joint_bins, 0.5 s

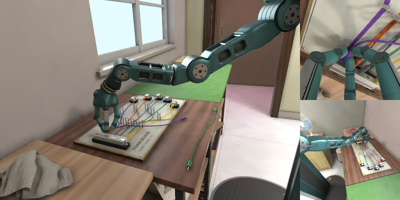R joints -45 57 46 -14 -62 -147, 547 457 40, -1 15 -99, -96 -29 -4, 12, tips 0 -14 154, 12 7 154, -13 7 152. Torso joints 547. Base. Camera 11 852 400, 58 -73 -37, -80 -60 -7

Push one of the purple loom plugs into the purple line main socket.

128 127 130 129 128 127 0 128 134 126 124 126 125 134 125 125 128 128 128 128
